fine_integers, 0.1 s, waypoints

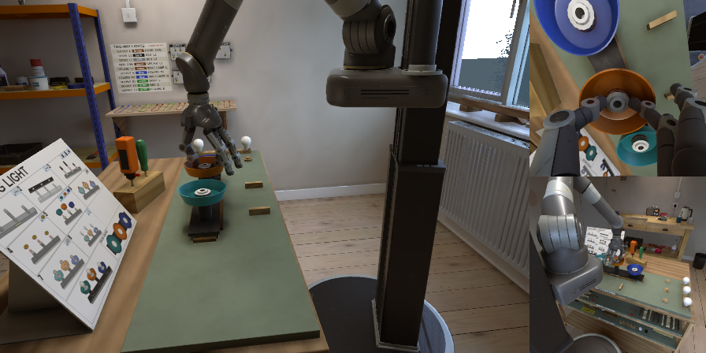R 515 164 150, 0 0 -100, -99 13 0, 35, tips 0 -31 176, 30 95 176, 0 28 178, -30 95 176. Base. Camera 123 1091 476, 21 -91 -35, -98 -21 -3
51507,16418,15048,20702,-23608,51,3484,0,-3063,17593,3034,9534,17566,0,2751,17780,-3034,9480,17626,0,0,0

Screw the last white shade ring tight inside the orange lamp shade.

51411,16491,15139,21320,-23052,52,3404,0,-3217,17593,3034,9587,17523,0,2754,17782,-3034,9496,17618,88,0,-2
